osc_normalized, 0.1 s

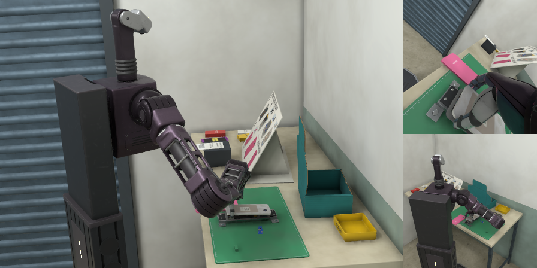R 318 -145 845, 0 0 -100, 45 89 0, 66, tips 13 0 105, 20 79 105, 5 79 105, -8 36 47, -18 35 42. Base. Camera -600 -1615 1681, 46 83 -31, 86 -50 -5

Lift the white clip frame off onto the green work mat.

[0.026, 0.019, 0.006, 0.000, 0.000, 0.000, -0.26, 0.000, 0.000, 0.000, 0.000, 0.000, 0.000, 0.000, 0.000, 0.000, 0.000, 0.000, 0.000, 0.000, 0.000, 0.000, 0.000, 0.000, 0.000]
